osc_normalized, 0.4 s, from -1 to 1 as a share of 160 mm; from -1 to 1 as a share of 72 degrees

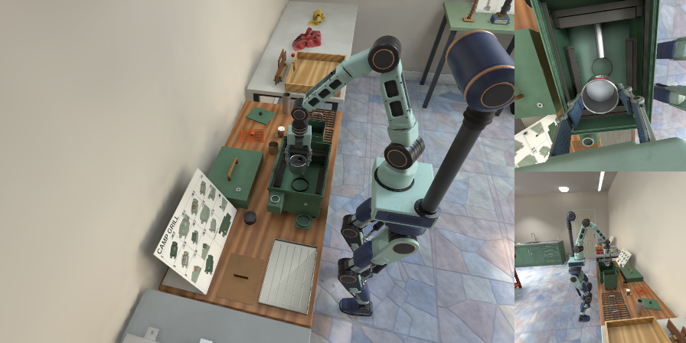R 417 -68 233, -1 0 -100, -99 -13 1, 71. Base. Camera 301 971 1304, 19 -65 -74, -97 -23 -5

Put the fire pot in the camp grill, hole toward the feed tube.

[-0.078, -0.152, -0.463, 0.000, 0.000, 0.097, 0.11, 0.000, 0.000, 0.000]
